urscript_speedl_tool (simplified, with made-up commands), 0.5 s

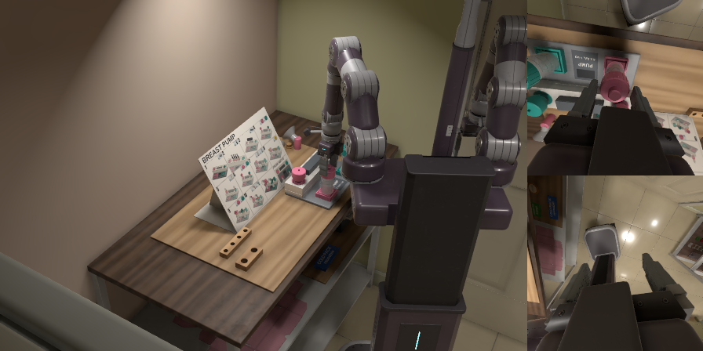R 694 1110 1684, 0 100 0, 100 0 -5, 94. L 234 1251 1794, 0 100 0, -57 0 -82, 61. Base. Camera 2250, 0 58 81, 100 0 0

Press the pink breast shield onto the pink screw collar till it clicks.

right: speedl(in_tool([-0.001, 0.001, 0.000, 0.00, 0.00, 0.00]), a=5)
right: rq_move(0)
left: speedl(in_tool([-0.084, 0.030, -0.078, 0.01, 0.01, -0.06]), a=5)
left: rq_move(89)
set_base([0.000, 0.000, 0.000])
